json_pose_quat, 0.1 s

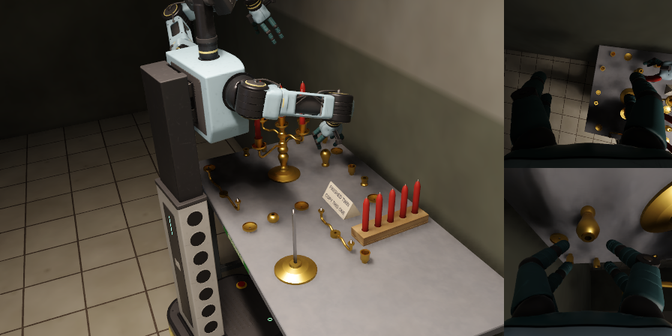R 532 35 872, 12 49 -86, -97 24 0, 50, tips 19 -33 131, 19 33 131, -19 33 131, -19 -33 131. L 462 320 1261, 45 10 -89, 0 -99 -11, 112, tips 19 66 131, 19 -66 131, -19 -66 131, -19 66 131. Base. Camera -579 -1466 1828, 40 77 -50, 87 -49 -7
{"right": {"position": [0.532, 0.035, 0.872], "rotation": [0.205, -0.594, 0.761, 0.161], "gripper": 0.050, "thumb": [0.019, -0.033, 0.131], "index": [0.019, 0.033, 0.131], "middle": [-0.019, 0.033, 0.131], "ring": [-0.019, -0.033, 0.131]}, "left": {"position": [0.462, 0.320, 1.261], "rotation": [0.054, -0.971, 0.013, -0.233], "gripper": 0.112, "thumb": [0.019, 0.066, 0.131], "index": [0.019, -0.066, 0.131], "middle": [-0.019, -0.066, 0.131], "ring": [-0.019, 0.066, 0.131]}, "base": [0.000, 0.000, 0.000]}

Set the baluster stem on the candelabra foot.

{"right": {"position": [0.532, 0.035, 0.847], "rotation": [0.204, -0.596, 0.760, 0.161]}, "left": {"position": [0.461, 0.320, 1.261]}}
